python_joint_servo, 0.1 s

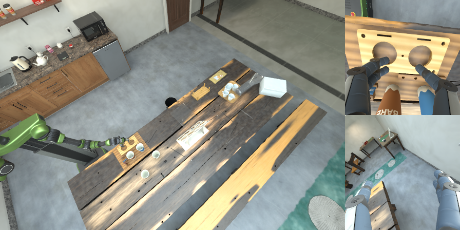R joints 58 72 87 78 -95 107, 578 -656 749, 84 -20 -51, -42 -83 -37, 126, tips 0 -75 146, 12 74 147, -12 74 147. L joints 54 15 91 -24 -74 -143, 362 674 103, 0 0 -100, -1 100 0, 56, tips 0 37 145, 12 -36 146, -12 -36 146. Torso joints 655. Base. Camera 1206 900 1850, -39 24 -89, 63 78 -6
right.servo_j([1.016, 1.248, 1.519, 1.366, -1.656, 1.867])
right.gripper.move(0.126)
right.move_thumb(0.000, -0.075, 0.146)
right.move_index(0.012, 0.074, 0.147)
right.move_middle(-0.012, 0.074, 0.147)
left.servo_j([0.937, 0.268, 1.592, -0.411, -1.291, -2.502])
left.gripper.move(0.056)
left.move_thumb(0.000, 0.037, 0.145)
left.move_index(0.012, -0.036, 0.146)
left.move_middle(-0.012, -0.036, 0.146)
torso.move(0.655)
base.move(0.000, 0.000, 0.000)

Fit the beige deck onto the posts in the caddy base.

left.servo_j([0.938, 0.263, 1.574, -0.414, -1.268, -2.493])
